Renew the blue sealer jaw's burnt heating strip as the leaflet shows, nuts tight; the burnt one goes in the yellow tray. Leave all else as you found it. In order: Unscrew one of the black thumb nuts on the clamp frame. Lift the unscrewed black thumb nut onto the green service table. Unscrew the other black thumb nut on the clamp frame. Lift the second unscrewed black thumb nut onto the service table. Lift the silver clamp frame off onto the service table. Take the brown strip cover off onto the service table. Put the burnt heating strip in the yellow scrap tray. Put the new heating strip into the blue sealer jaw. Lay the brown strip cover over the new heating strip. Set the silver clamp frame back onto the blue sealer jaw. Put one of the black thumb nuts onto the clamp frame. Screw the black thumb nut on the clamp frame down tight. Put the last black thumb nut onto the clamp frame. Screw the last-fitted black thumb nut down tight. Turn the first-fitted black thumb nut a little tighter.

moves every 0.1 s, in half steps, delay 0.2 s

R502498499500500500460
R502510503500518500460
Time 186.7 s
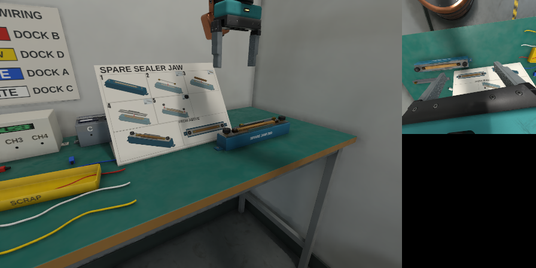C522 R523505376500600500419500442110

R500528510500544500460
R501548520500578500462
R498564527500608500500
R500570528500628500500
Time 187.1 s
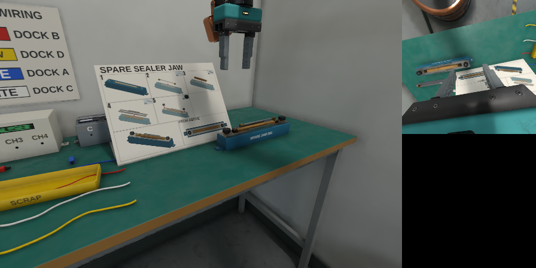C522 R523509378500600500407500464042

R500572528500638500500
R500568528500640500500
R500568528502642499500
R500566528502642499500
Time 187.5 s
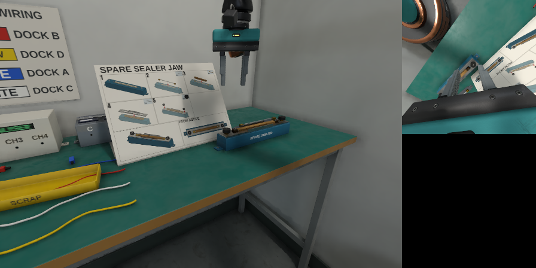C522 R522519382500600499404500527042

R500566526502642499500
R500564526500642500500
R501566527500642500500
R500570528500642500500
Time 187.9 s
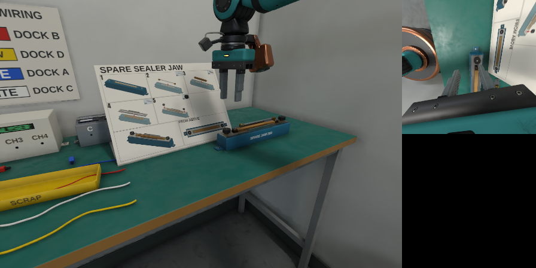C522 R522530386500600500449500586042

R499574531500642500500
R500572528500630500500
R498564527500612500500
R501548520500580500500
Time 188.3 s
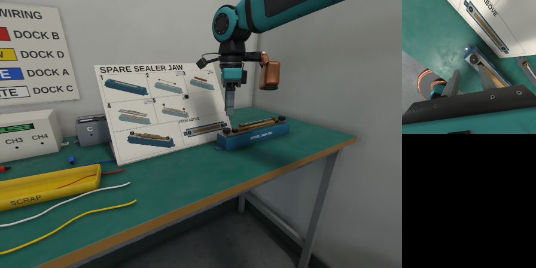C522 R522543392500600500531500595042

R502526512500546500500
hold
hold
hold
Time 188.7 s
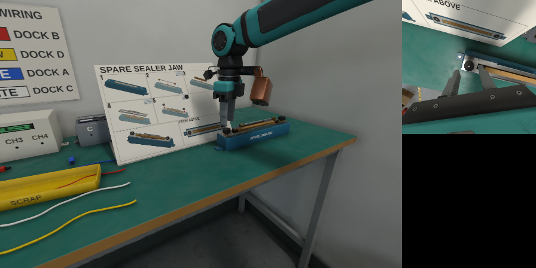C522 R522548394500600500555500583042

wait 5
R503496498
hold
hold
hold
R499500498
R499512498
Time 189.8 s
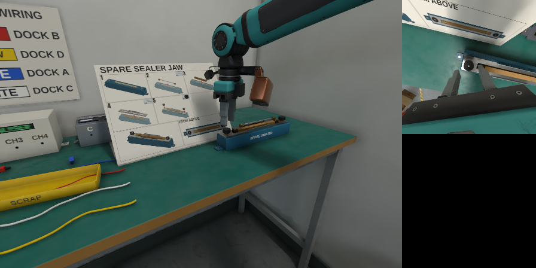C522 R522548394500600500555500583042

R499526498
R500538500
R500538500
R500528500
hold
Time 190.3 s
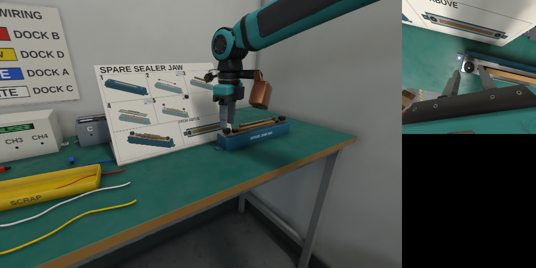C522 R522552394500600500555500583042

hold
hold
hold
R502498499500494500475
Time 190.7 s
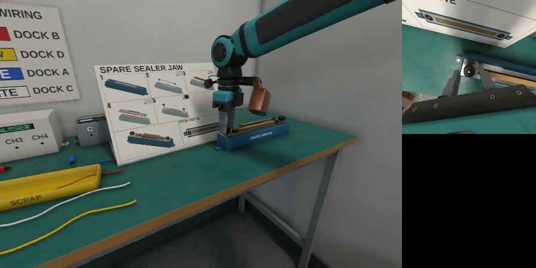C522 R522555394500600500555500583042

R502498499500480500500
R502498499500442500500
R500498497500402500500
R500498497500370500500
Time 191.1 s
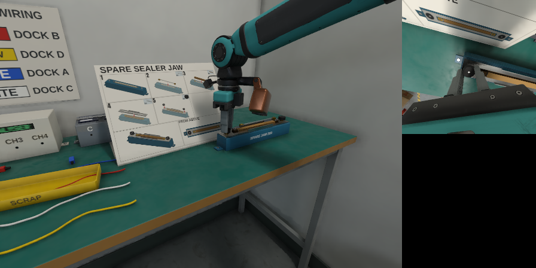C522 R522555394500600500547500588026

R500498497500356500500
R500498497500350500500
R500498497500350500500
R500498497500350500500
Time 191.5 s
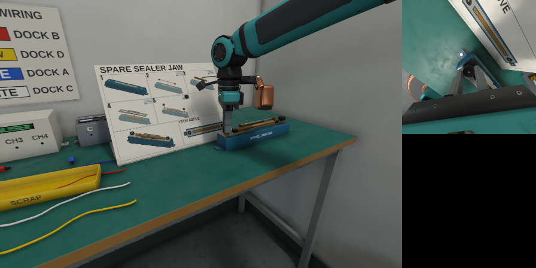C522 R522555394500600500467500594026

R500498497500350500500
R500498497500350500500
R500498497500350500500
R500498497500350500500
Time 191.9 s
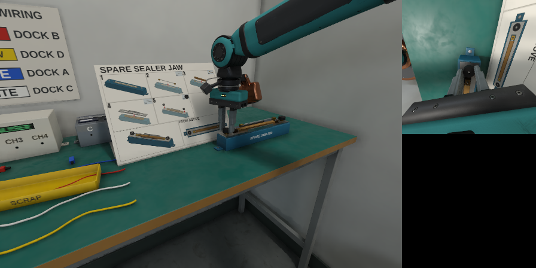C522 R522555394500600500409500541026

R500498497500350500500
R502498496500348500500
R502498496500348500500
R502498496500350500500
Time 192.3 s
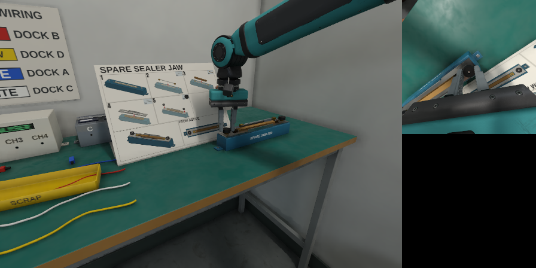C522 R522555394500600500404500472026

R502498496500350500500
R502498496500350500500
R502498496500350500500
R502498496500350500500
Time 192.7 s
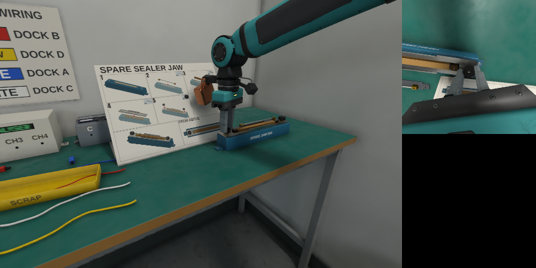C522 R521555394500600500464500407026

R500498497500350500500
R500498497500350500500
R502498499500350500500
R502498499500350500500
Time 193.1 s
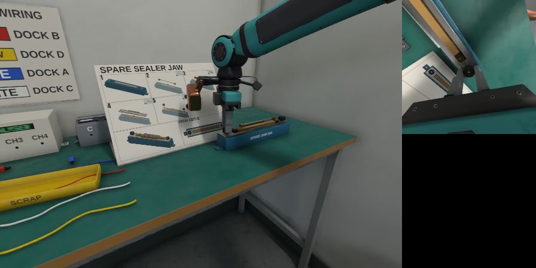C522 R521555394500600500534500406026

R502498499500350500500
R500498497500350500500
R500498497500350500500
R500498497500350500500
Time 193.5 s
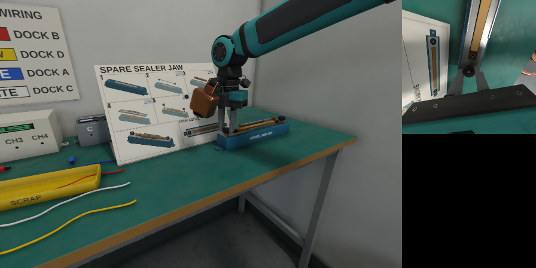C522 R522554394500600500592500460026

R500498497500358500500
R502498499500394500500
hold
hold
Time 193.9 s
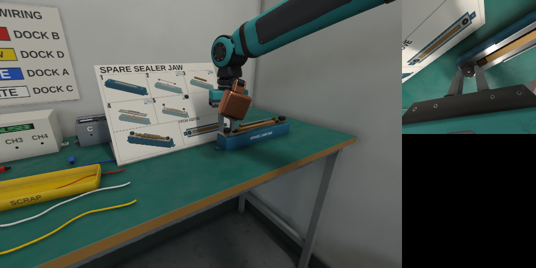C522 R522554394500600500594500534026

hold
hold
hold
R500498497500508500510
